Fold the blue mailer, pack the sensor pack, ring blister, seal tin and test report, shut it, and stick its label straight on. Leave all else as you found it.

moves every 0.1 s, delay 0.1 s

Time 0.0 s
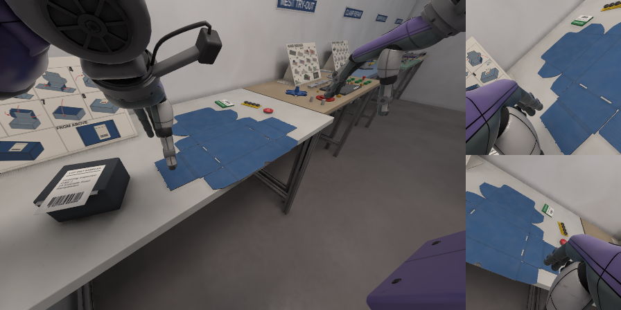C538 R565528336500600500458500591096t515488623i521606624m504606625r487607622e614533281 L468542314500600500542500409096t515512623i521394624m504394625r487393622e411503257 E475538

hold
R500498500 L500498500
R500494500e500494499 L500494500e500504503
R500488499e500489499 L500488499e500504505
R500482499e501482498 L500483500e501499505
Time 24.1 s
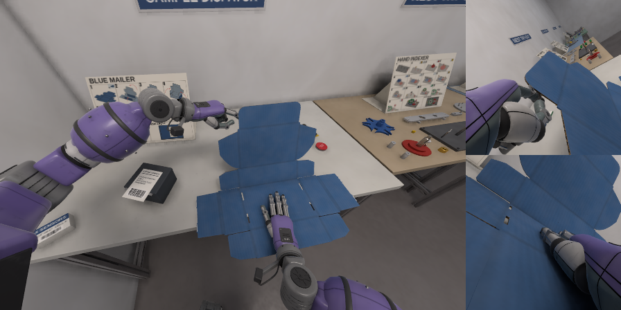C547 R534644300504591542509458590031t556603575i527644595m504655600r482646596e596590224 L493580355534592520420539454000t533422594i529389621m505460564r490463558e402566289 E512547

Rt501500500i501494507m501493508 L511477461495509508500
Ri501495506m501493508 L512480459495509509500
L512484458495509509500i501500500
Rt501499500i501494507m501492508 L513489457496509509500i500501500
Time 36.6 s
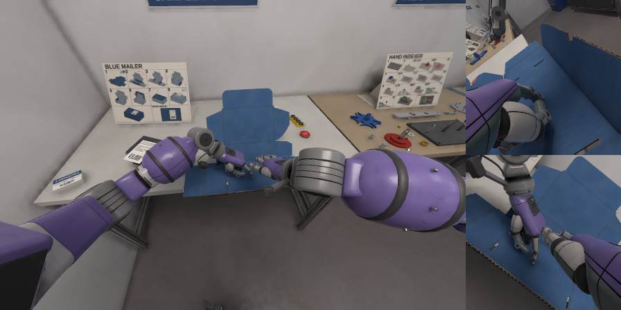C547 R526601313500600497482503598029t555604574i527643597m504653602r482645597e603553266 L502628344503600501401503489000t533422595i529388621m505460564r490463558e426584290 E512547

Li501521505
Li500521505
Rt503498501i500499502 Li500521505
Rt519481512i498491510m500494506r500498503 Li500521505
Rt522452530i497481518m500483514r502489511
Rt499424544i496473521m500467520r503479517
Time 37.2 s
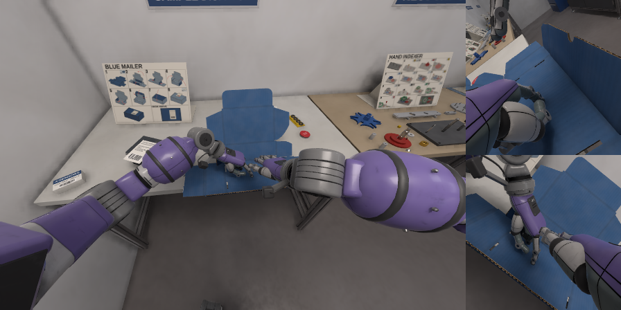C547 R526601313500600497482503598031t561600577i526641600m504652604r483645598e603553266 L502628344503600500401503489000t533422595i529389621m505460564r490463558e426584290 E512547

Rt456411539i496474516m500465516r504474517 Li500521505
Rt442431520i497481510m500475509
Rt460462504m500486502r502483507 Li500522505
Rt484482497r501489504 Li499522505
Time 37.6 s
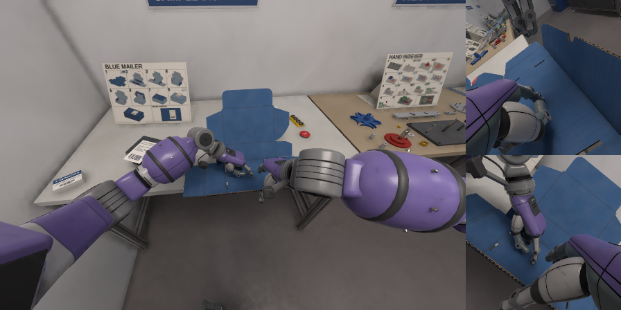C547 R526601313500600497482503598091t537505626i521610623m504613625r487618617e603553266 L502628344503600500401503489000t533422595i529389621m505460564r490463558e426584290 E512547

Rt492493498m500497500
hold
R501501504503501500500t495507501i500491501m500494500r500493500
R504504511510501502500t498511501i500485501m500488500r500488500
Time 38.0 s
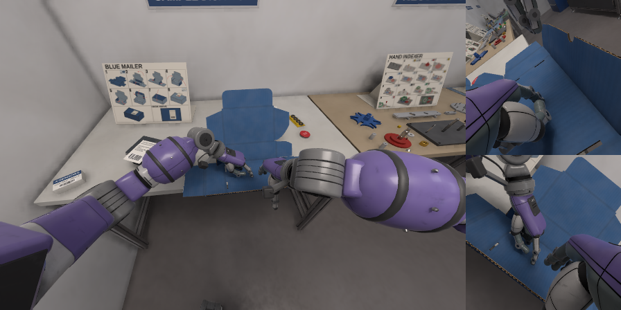C547 R526601313500600497482503598096t517488623i521606624m504607625r487607621e603553266 L502628344503600500401503489000t533422595i529390621m505460564r490463558e426584291 E512547

R508506516516501503500t499512501i500486501m500488500r500487500
R510507518518501503500t500506500i500495500m500489500r500494500 Li499522504
R508510516517502503500t500504500i500498500m500495500r500494500
R507515514516502503500t500501500i500501500m499500500 Li499522504
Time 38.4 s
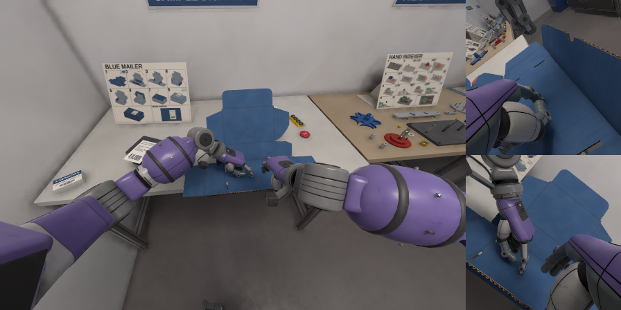C547 R528603319497599516483484597076t515501625i521590626m504593625r488594621e605557261 L502628344503600500401503489000t533422595i529390621m505460564r490463558e426584291 E512547

R504522509513501502500t500507500i500495500m500499500e502516484
R503530504509500501500t500501500i500499500m500498500e499516486 Li499522504
R501533502506500501500t500505500i500497500e496518490
R500530503503502501500t500499500i500502500e493518494 Li499520505
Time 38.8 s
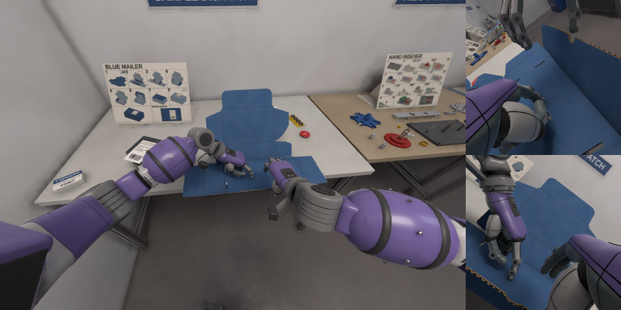C547 R531611324495594533485466593069t515506625i521588626m504591625r488590621e606564254 L502628344503600500401503490000t533422595i529392621m505460564r490463558e426584291 E512547

R499524508500504500500
R498519513498507500500
R498518515496508500500
R498516515496508500500 Li499520504
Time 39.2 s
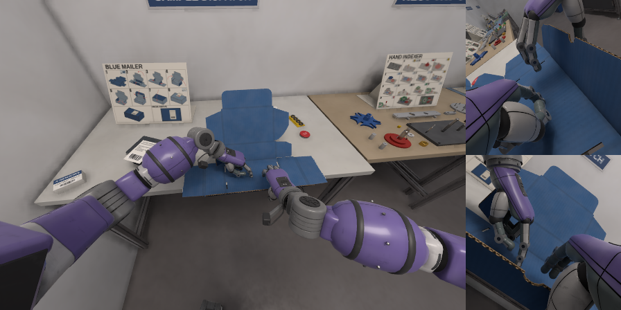C547 R530622326496594535491465593069t515505625i521589626m504590625r488590621e602570254 L502628344503600500401503490000t533422595i529392622m505460564r490463558e426584291 E512547

R499516512497506500500 Li499519504
R500515507
R500515502
R500514501500500499500e496504501
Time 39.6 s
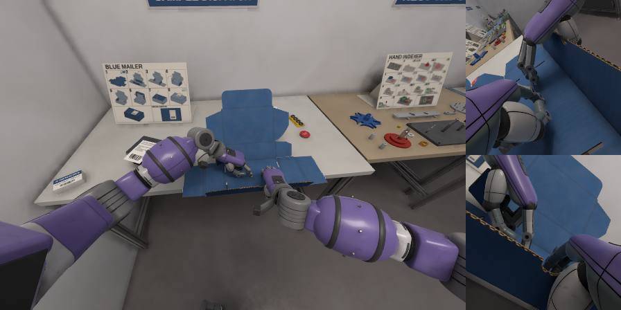C547 R530628331499595531498469595070t515505625i521589626m504590625r488590621e597574257 L502628344503600500401503490000t533422595i529392622m505460564r490463558e426584291 E512547

R500512500 Li499518504
R500511500t500499500
hold
Rm500499502 Li499518504
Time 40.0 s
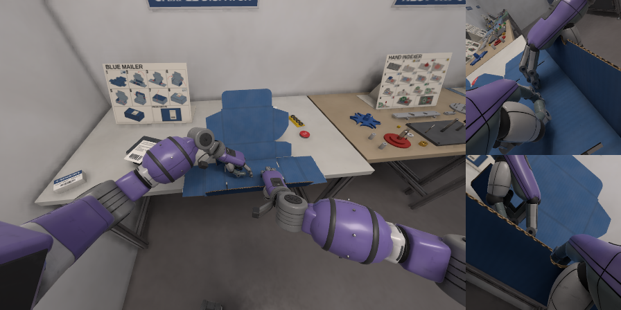C547 R530630331500594534498466594071t515505625i521590625m504590624r488590621e596575258 L502628344503600500401503489000t533422595i528391622m505460564r490463558e427584291 E512547

Rt500505500i500497500m500498502 Li499517504
Rt501510500i500495500m500497502 L494505497500498504500
Rt501511500i500493501m500496502r500495500 L490496493500492502500i500517504
Rt500505500i500496501m500497502 L487485491501486499500i500516504
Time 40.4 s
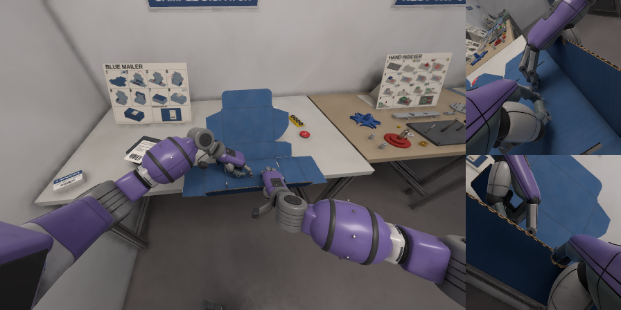C547 R530630331500594534498466594066t515509625i520589625m504590624r488590621e596576257 L502628343503600500401503488000t533422595i528392622m505460564r490463558e426584290 E512547

Rt500502500i500494500m500495502r500492500 L487475490502483496500i500510502
Rt500499499 L489471490503482494500i500494499
Rt500498499i501496499r500496500 L490471490503482493500i500488498
Ri501496500m501495501r500497500 L488476489502484493500i500487497
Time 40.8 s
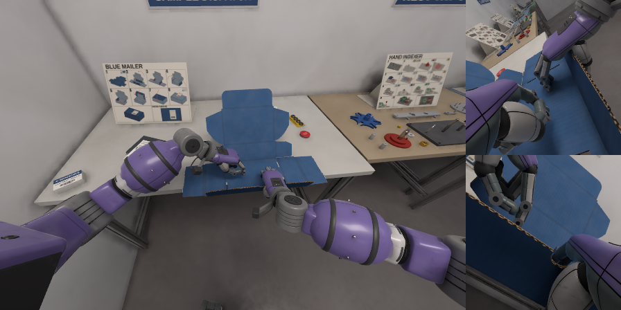C547 R530630331500594535498465594059t516514625i520587626m503588624r488582621e596575257 L497619339509600504406510466000t533422595i528407626m505460564r490463558e415585283 E512547

L483482486501488495500i500490497
L476488479501491497500i501493497
Rt500499500 L467492472501492497500
L461496467501493498500e458481456
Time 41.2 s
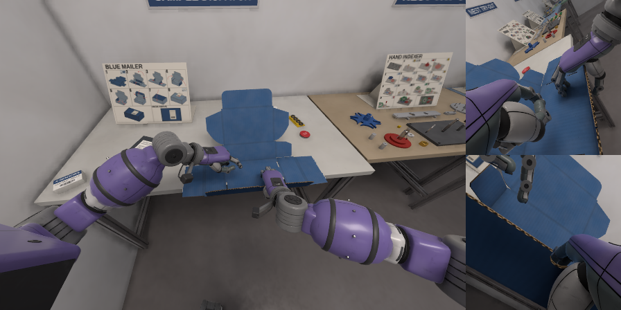C547 R530630332500594535498465594060t515512624i521586625m504588624r488579621e596575257 L490610333515598510415518450000t533422595i528392622m505460564r490463558e405583273 E512547

L458496464501493498500
Ri500497500 L461498463501494498500
Rt500499500 L468501465500496499500
L478506467500498500500
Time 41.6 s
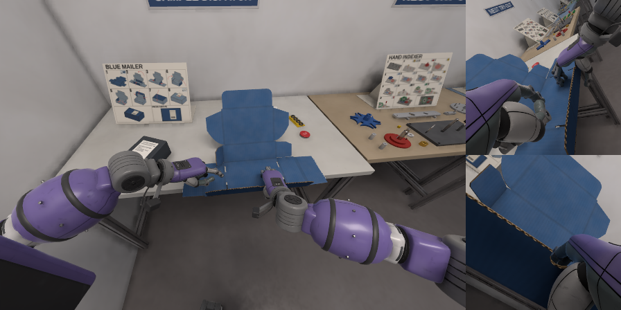C547 R530630332500594535498465594061t515511624i521586625m504588624r488579621e596575257 L474608318518597513422522442000t533422595i529390621m505460564r490463558e387572254 E512547

L485512467
Rm500496501 L492519473
L495525483
L498529495
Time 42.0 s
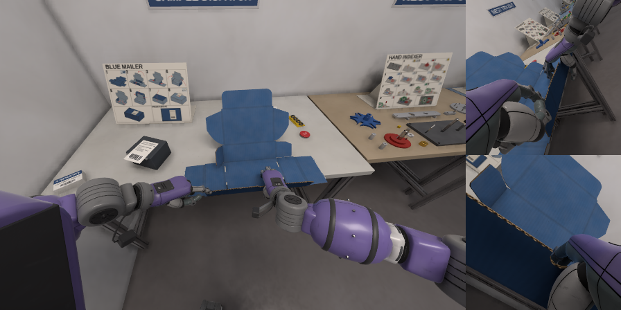C547 R530630332500594535498465594061t515511624i521587625m504588624r488579621e596575257 L467612305518597514423523440000t533422595i529390621m505460564r490463558e380563240 E512547

L500530505
L500524514
L499515522
L499507528
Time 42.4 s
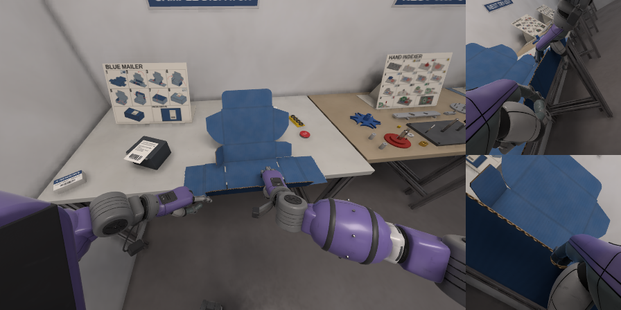C547 R530630332500594535498465594061t515511624i521587625m504588624r488579621e596575257 L466624306518597514423522441000t533422595i529390621m505460564r490463558e383568239 E512547

L499502534499501501500e505506527
L501498535498503503500
Rt500494500i500502500m500501501r500511500 L503494536496507506500
Ri500503500m500502501r500512500 L507491534495511507500i499500500
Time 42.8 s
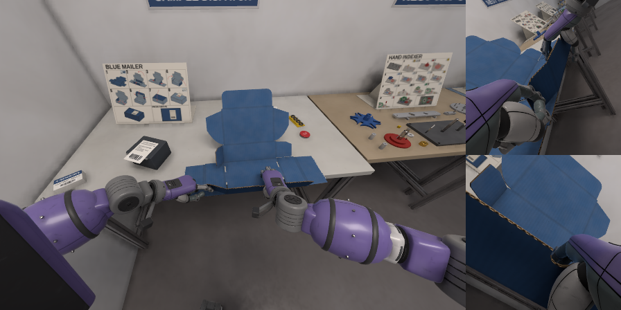C547 R530630332500594535498465594061t515511624i521587625m504588624r488579621e596575257 L466625318516598512421520442000t533422595i530391621m505460564r490463558e385571250 E512547

Rt500495501m500502502 L511491531495514507500i498499500
Rr500502500 L509494518497510504500i498499500
Rm501499503
L500500501
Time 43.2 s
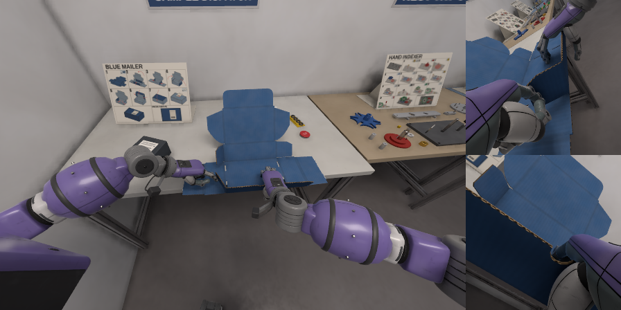C547 R530630331500594534498466594071t515504625i521590625m504591624r487591621e596575257 L469622329508600504411509455000t533422595i528391622m505460564r490463558e391573266 E512547

Ri501500501 Li500498500
R500501501500500500500m501498503 L500501501500500500500
hold
Ri500499500 Li501498499
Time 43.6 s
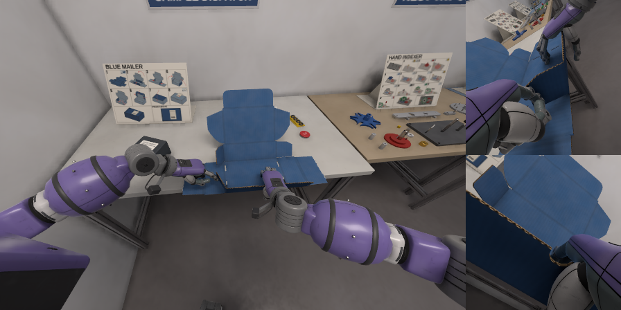C547 R530630331500594535499465594071t515504625i521590626m504590626r488590621e596576257 L469622329508600504411509455000t533422595i528390622m505460564r490463558e391573266 E512547

hold
Rm500499500
Li501498499
R500506499496500500500t500500499m500498499 L502500503499501500500
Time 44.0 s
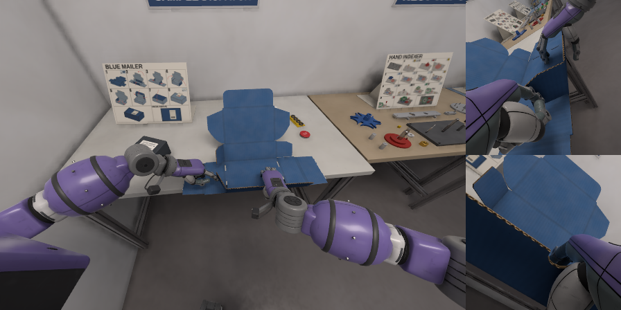C547 R530630331500594535499465593070t515504625i522589626m504590627r488590621e596576257 L469622329508600504411509455000t533422595i529390622m505460564r490463558e391572266 E512547

R501511498494499501500 L504499505499502501500i501498499
R501513498494499501500 L510498510499507502500
Rm501496501 L516497515499514503500
Rm501495501 L524495517498519504500i500499499
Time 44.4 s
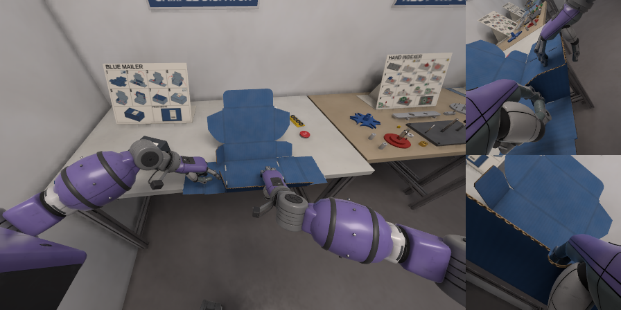C547 R530630332499594533498467594072t515505624i521590626m504593624r488590621e596575258 L472621332506600503408507462000t533422595i529389621m505460564r490463558e393574270 E512547

Ri499498499m501494501 L528494514498520505500
Rt500500501m501493502 L525494508499516504500i500499499
Ri499498500 L517495504500511502500
Rm501492502 L500495499500502499500
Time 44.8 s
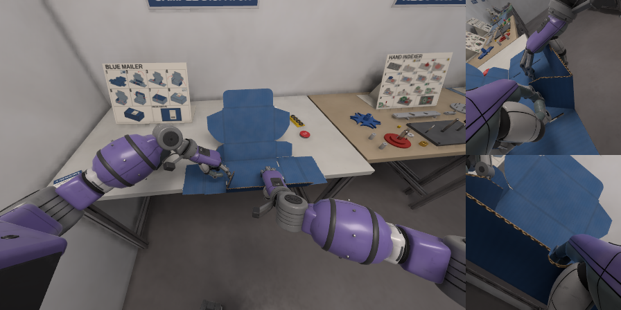C547 R530630331499594534498466594072t515504624i521590625m504592624r488590621e596576257 L481619336501600500401501485000t533422595i529390621m505460564r490463558e405577282 E512547

L484493493501494496500i500499499
Rm500491502 L469490487502487493500
Ri500498500 L461488484502484491500i500501500
Rm500490502 L462488484502484491500i500500501
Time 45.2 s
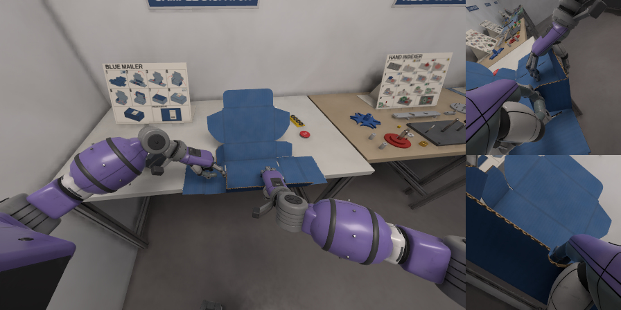C547 R530630331499594534498466594072t515504625i521590625m504592624r488590621e596576257 L474615332508600502403508475000t533422595i529390620m505460564r490463558e398574277 E512547

L468490486502486493500
Rt499500499m501489502 L479493491501491495500
L490497497500496498500
Rm501489502
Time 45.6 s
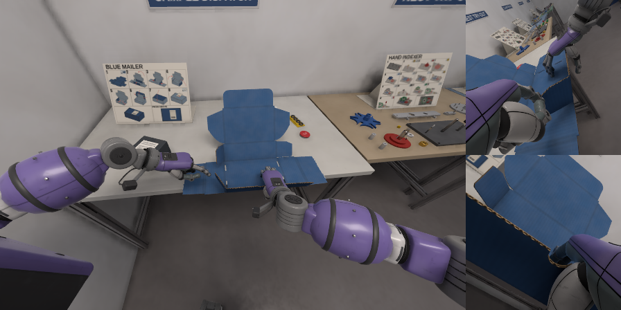C547 R530630332499594534498466594071t515505624i521589625m504592625r488590621e596576257 L463611327516598507410517460000t533422595i529390621m505460564r490463558e383562263 E512547

Ri500499501m501488502
hold
Rt501500501
Rm500488501 L501501502
Ri501500500
Rm501487501
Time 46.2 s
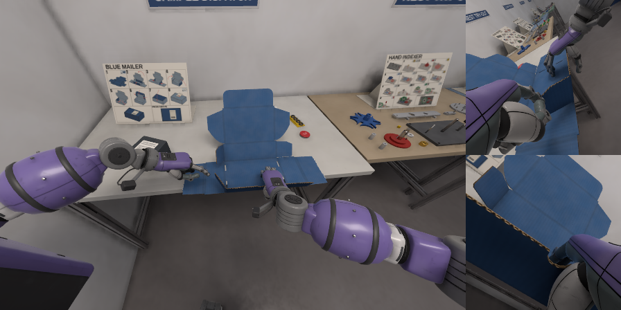C547 R530630332500594534498466594071t515504625i521588626m504591626r488590621e596576257 L463611327516599507410517460000t533422595i529390621m505460564r490463558e383561263 E512547

Ri500501500 L500501502
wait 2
Ri500501499 Lt500501500
Rm500486501 Lt500510511i499501501m500501507r500500502
Rt500500499 Lt496535527i496502502m500497529r500503518
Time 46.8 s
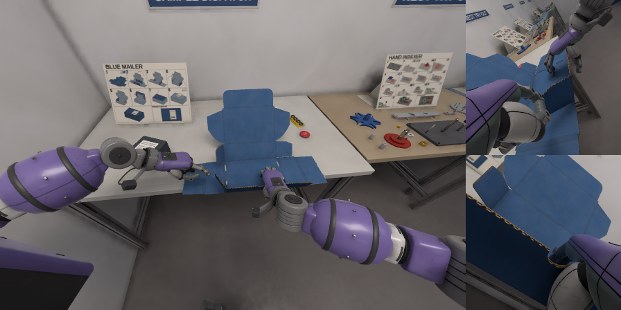C547 R530630332500594534498466594071t515504625i521589625m504591626r488590621e596576257 L463611327516599507410517460000t533422595i529390621m505460564r490463558e383561263 E512547

Rm500486500 Lt490562530i494504503m499473553r498484552
Lt487568519i494504502m499441551r497451560
Lt487551504m499445529r497434540
Lt491532496r499452512
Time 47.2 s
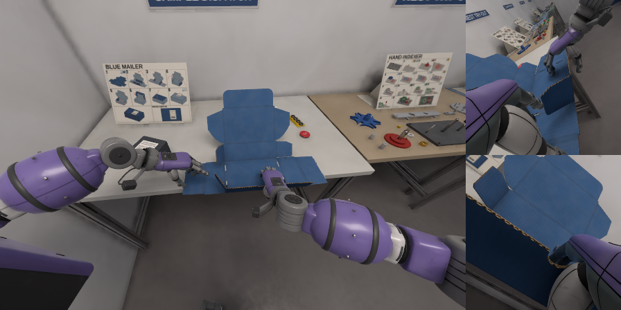C547 R530630332499594534498466594071t515504624i521590625m504590625r488590621e596576257 L463611327516599507410517460066t522489628i522394624m504421624r488434620e383561263 E512547

Rm501486500 Lt495517496m500482499
Lr500488498
hold
Rt500500501
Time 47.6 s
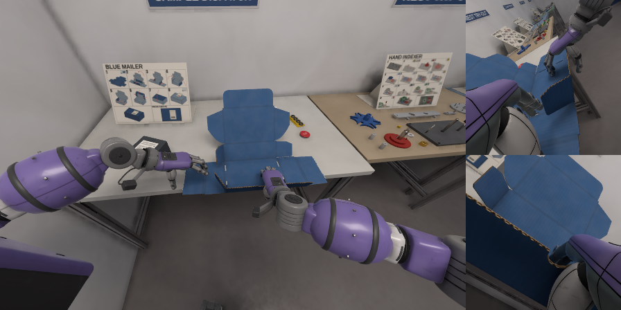C547 R530630332499594534498466594071t515504624i521590625m504590625r488590621e596575257 L463611327516599507410517460096t515512623i521394624m504395625r487397622e383561263 E512547

R500513497 L500501500501498499500t500492501i500504501m500505500r500504500
R498515496494501500500 L499502498504492496500t500486501i500509501m500511500r500511500
R497517495m500486500 L499503496507487493500t500486501i500512501m500513501r500512500
R497517494494501501500t499500500 L500503494508485491500t500494500i500509499m500511500r500511500
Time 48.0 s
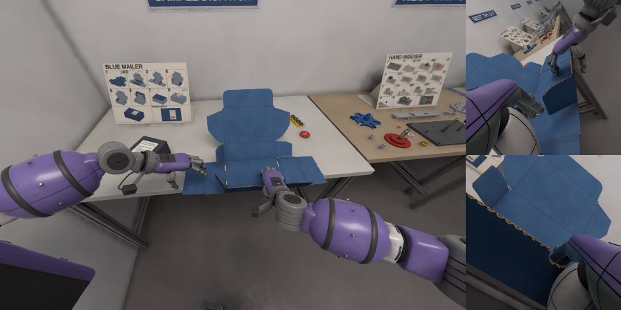C547 R530630332500594534499466594071t515504625i521590625m504590625r488590621e596576257 L462612327518598511414522454084t515501624i521403626m504402625r487402622e382560261 E512547

Rm501485501 L501503494508484491500t500496500i500502499m500505500r500505500
R499516496 L501503494508484491500t500498500i500503500m500503500r500503500e506528460
Rm502483501 L500503495508484491500t500499500i500502500e516542451
Rt501500500i500499501 L499504495508484492500e524546446
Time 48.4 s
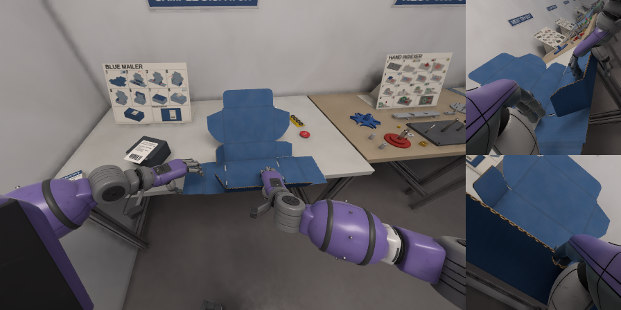C547 R529630332500594535500465594072t514504625i521590625m503592625r488590621e595577257 L463612325527592527430538440072t515496624i521409625m504410625r487409622e380563249 E512547

Rm503482501 L499504495508484492500i500501500e532544447
L499504495508484492500e538540448
Rm503481501 L500504495508484492500e544536449
Ri500499500 L501504495508485492500e548530454
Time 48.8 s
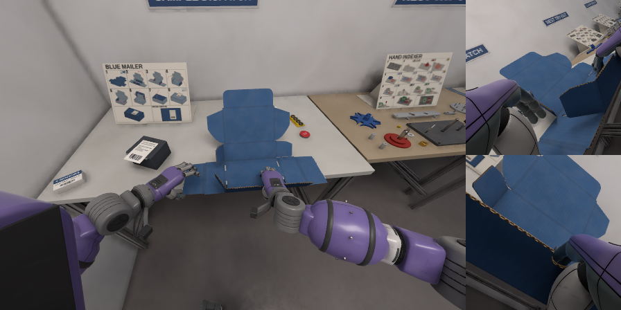C547 R530630332500594535500465594072t515504625i521590626m503592625r488590621e595577257 L463613323530585544450553431071t515496624i521411625m504410625r487410622e392580227 E512547

L501505495508484492500e550524457
Rm502480500 L501506495508484492500e550518462
L501508496509486492500e545513468
Ri499499499 L499516497511489492500
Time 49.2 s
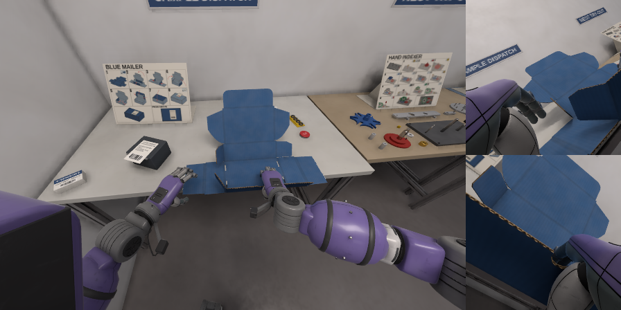C547 R530630332500594535500465594071t515504625i521589626m503591625r488590621e595577257 L463615321528575560473566430071t515496624i521411625m504410625r487410622e412591209 E512547

Rt500500499 L496525499513492493500
Rm503479500 L495528503513495495500
L495526508512497497500
Rt499500500i501501501 L496518515508499499500
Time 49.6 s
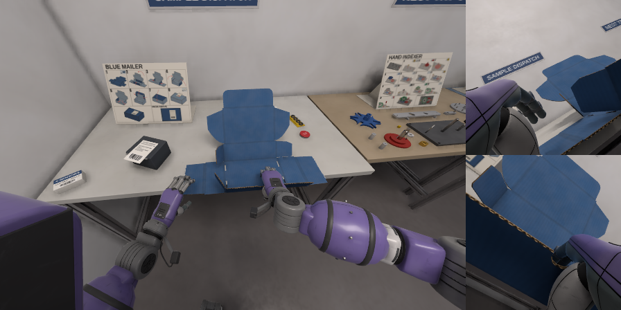C547 R530630332501594535500465594070t515504624i520588625m504591625r488590621e595577257 L461623321527561575486579441071t515496624i521411625m504410625r487410622e420593204 E512547

L497509520504499499500
Rm502479499 L497503523
L498498521500500499500
Rm502478499 L498491514499502498500
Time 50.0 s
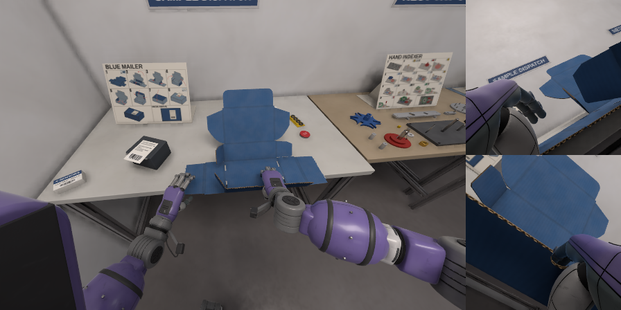C547 R530630332501594535501465594071t515504624i521590626m504591625r488590621e595577257 L460626329527555579488583446071t515496624i521411625m504410625r487410622e420597212 E512547

L499485507499503496500
Ri500500499 L499480503499504494500
L500478503498505492500t500504500i500496500m500496500r500496500
Rt501500500 L501477503498506491500t500510500i500490500m500490500r500491500
